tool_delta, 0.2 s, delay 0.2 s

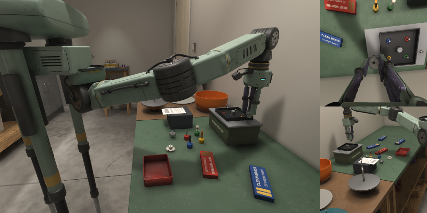R 341 228 580, 0 100 0, 0 0 100, 25. Base. Camera 382, -1 35 94, 100 2 0

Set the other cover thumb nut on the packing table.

R509443500499500584492 B500500500
